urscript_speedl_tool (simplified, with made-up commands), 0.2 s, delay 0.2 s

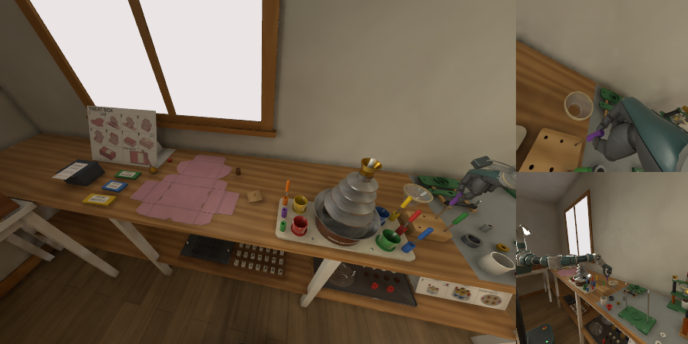R 675 438 381, 0 100 0, 44 0 90, 2, tips 15 33 124, 16 56 125, 6 44 67, -10 41 59, -21 40 53. Base. Camera 607, 0 66 75, 100 0 0

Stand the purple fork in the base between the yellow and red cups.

speedl(in_tool([0.218, -0.006, -0.077, 0.00, 0.00, -0.36]), a=5)
rq_move(255)
set_thumb([0.000, 0.000, 0.000])
set_index([0.000, 0.000, 0.000])
set_middle([0.000, 0.000, -0.008])
set_ring([0.000, 0.000, 0.000])
set_little([0.000, 0.000, 0.000])
set_base([0.000, 0.000, 0.00])
